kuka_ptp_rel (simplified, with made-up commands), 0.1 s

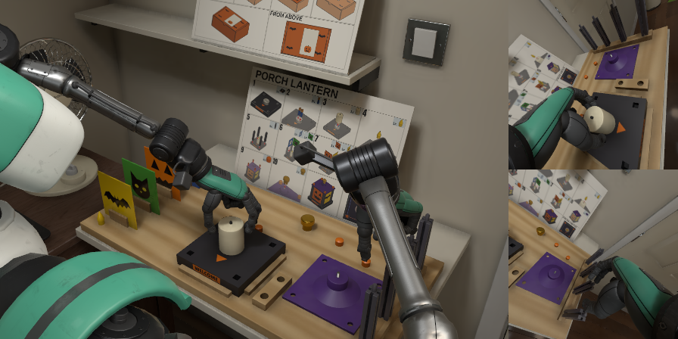R joints 77 75 -54 120 -112 81 -135, 492 -292 1045, -1 0 -100, 100 -6 -1, 40, tips 15 19 124, 24 74 125, 6 74 125, -10 40 66, -22 39 60. L joints 127 30 -129 107 87 -29 35, 503 10 936, 0 1 -100, -70 71 1, 57, tips 15 -11 124, 23 -83 125, 7 -83 126, -10 -40 66, -22 -39 60. Torso joints 241. Base. Camera -119 -508 1556, 69 51 -52, 59 -81 0

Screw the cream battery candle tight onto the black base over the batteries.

R: PTP_REL {A1 -0.20, A2 0.06, A3 -0.11, A4 -0.02, A5 -0.10, A6 -0.23, A7 0.00}
R: GRIP(39.4)
L: PTP_REL {A1 -2.39, A2 0.20, A3 2.91, A4 0.78, A5 -5.77, A6 -5.87, A7 9.57}
L: GRIP(57.3)
SET_torso({t1 1.1})
